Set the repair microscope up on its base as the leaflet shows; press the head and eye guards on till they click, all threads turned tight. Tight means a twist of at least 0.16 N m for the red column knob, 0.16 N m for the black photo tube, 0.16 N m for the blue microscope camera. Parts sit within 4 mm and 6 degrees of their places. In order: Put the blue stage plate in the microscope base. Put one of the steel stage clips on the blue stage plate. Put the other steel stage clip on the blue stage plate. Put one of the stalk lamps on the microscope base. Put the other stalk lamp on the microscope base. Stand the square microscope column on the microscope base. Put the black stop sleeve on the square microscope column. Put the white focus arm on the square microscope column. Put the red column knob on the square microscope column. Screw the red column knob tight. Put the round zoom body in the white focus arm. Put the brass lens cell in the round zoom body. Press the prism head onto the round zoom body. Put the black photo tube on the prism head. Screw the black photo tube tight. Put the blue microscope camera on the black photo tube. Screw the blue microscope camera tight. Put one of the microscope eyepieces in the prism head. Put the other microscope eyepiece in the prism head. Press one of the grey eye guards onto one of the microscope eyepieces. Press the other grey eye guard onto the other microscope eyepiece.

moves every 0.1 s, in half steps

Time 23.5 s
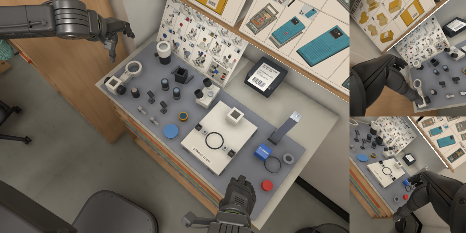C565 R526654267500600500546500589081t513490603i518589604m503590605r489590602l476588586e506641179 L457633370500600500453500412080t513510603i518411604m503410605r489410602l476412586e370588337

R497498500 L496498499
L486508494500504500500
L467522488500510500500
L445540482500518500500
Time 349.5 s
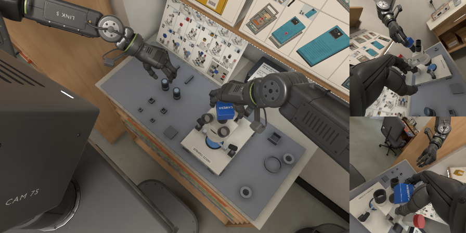C565 R529646324505600503412503546066t513500605i520578606m505579605r492533556l482533550e574581248 L485652355524597491410525534040t513487604i520434605m505435605r492466555l482467550e387585365

R493496497499426503500
hold
hold
hold
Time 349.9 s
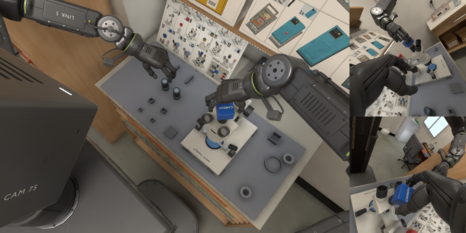C565 R528646324502600504401502516065t513500605i520578606m506578605r492533556l482533550e573585253 L484652355524597491410526534040t513488604i520434605m505435605r492466555l482467550e386585365

hold
hold
hold
R499500498
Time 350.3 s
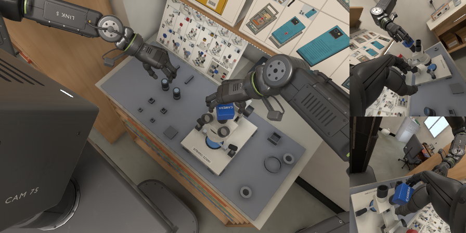C565 R529646324502600504401502516065t513500605i520578606m506578605r492533556l482533550e573585253 L485652355524597491410526534040t513487604i520434605m505435605r492466555l482467550e386585365

R499502498
hold
hold
hold
Rt500501500m500497501
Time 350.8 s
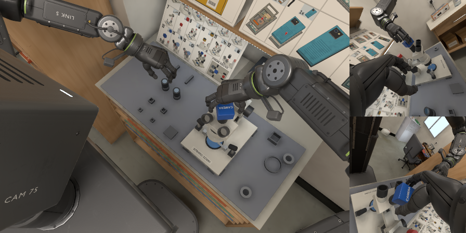C565 R529646324502600504401502516065t513500605i520578606m506578605r492533556l482533550e573586253 L485652355524597491410526534040t513487604i520434605m505435605r492466555l482467550e386585365

Rt500504500i500497500m500495501
R501498497500502500500m500495500
Rt500504500m500495500
Rt500504500i500497500m500495500
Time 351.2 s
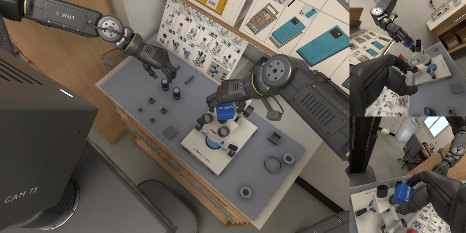C565 R529646325502600503401502517058t513504605i520575606m505573605r492533556l482533550e573586253 L485652355524597491410526534040t513487604i520434605m505435605r492466555l482467550e386585365

R501500497500502500500m500495500
R501500497500504500500t500504500i500497500m500495500
R501500497500512500500t500504500i500497500m500499500
R501498497503546501500i500497500
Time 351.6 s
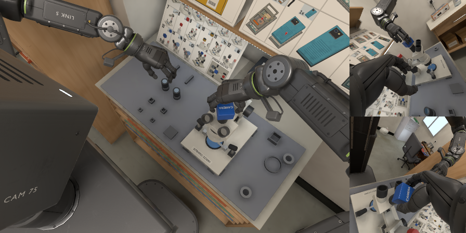C565 R529646325502600503402502519050t513508605i520572606m506569606r492533556l482533550e573585253 L484652355524597491410526534040t513487604i520434605m505435605r492466555l482467550e386585365

R501498497503584501500t500504500i500497500e510458454
R501498497504606502500t500504500i500496500
R500498496505608504500t500504500i500496500m499499500e484396474
R498498497505600504500t500504500i500496500
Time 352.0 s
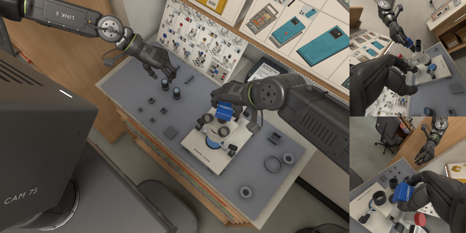C565 R529647325505600503420502560045t513512605i520568606m506571606r492533556l482533550e573576246 L485652355524597491410526534040t513487604i520434605m505435605r492466555l482467550e386585365

R498496497505584504500t500504500i500495500e454386517
R496496493503572505500t500503499i499498499m500497499e480452505
R497498495503566505500t500511498i499495499m500493498r500501498l500500498e515524486
R500498496503574505500t502519496i499491498m500489497r500500497
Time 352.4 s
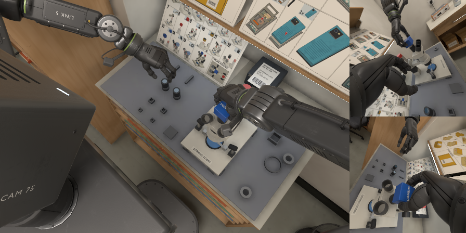C565 R528647324504600502462500593043t511513604i520566605m505570605r492534555l482533550e569564247 L484652356524597491410526534040t513488604i520434605m505435605r492466555l482467550e387585365

R503496498505594504500t503522496i499490499m500489498
R502496499507616503500t504522495i499489498m500488498r500500498l500500498
R500496500506628501500r500500498e488530564
R498496501506632501500t502520495i499488498r500500498l501500498e455484598
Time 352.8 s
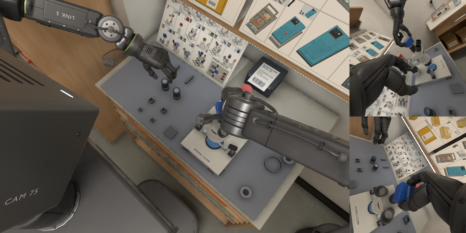C565 R529647324502600501522498598041t513515604i520566605m506570605r492534552l482533547e572574250 L485652355524597491410526534040t513487604i520434605m505435605r492466555l482467550e387585365

R498496501506634501500r500500498l501501498e421434616
R499496498506634501500e388408623
R501496497504634500500t502521495i499489498r500500498l500500498e366402615
R501496497502634499500e353410601
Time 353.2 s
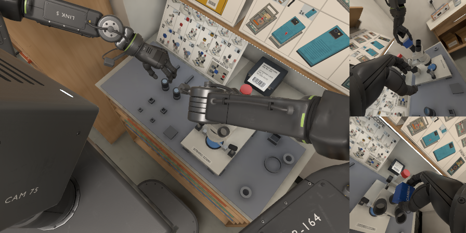C565 R528647324501600502584498555041t512514604i520565605m506569605r492534550l483534545e556562270 L485652355524597491410526534040t513487604i520434605m505435605r492466555l482467550e387585365

R501494497502634499500r500501498l500500498e380450580
R501494497503618501500
R501494497503578501500e460504534
R500496496500540500500
